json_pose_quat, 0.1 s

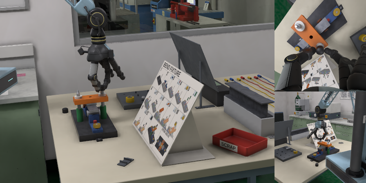R 625 26 173, 0 0 -100, 39 92 0, 26, tips 0 -26 176, 30 124 157, 0 23 178, -30 119 162. Base. Camera 1009 -1709 642, -13 95 -27, 99 12 -4
{"arm": {"position": [0.625, 0.026, 0.173], "rotation": [0.000, -0.199, -0.980, -0.001], "gripper": 0.026, "thumb": [0.000, -0.026, 0.176], "index": [0.030, 0.124, 0.157], "middle": [0.000, 0.023, 0.178], "ring": [-0.030, 0.119, 0.162]}, "base": [0.000, 0.000, 0.000]}

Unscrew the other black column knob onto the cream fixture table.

{"arm": {"position": [0.625, 0.026, 0.168], "gripper": 0.010, "thumb": [0.000, -0.025, 0.176], "index": [0.030, 0.125, 0.156], "middle": [0.000, 0.022, 0.178], "ring": [-0.030, 0.125, 0.157]}}
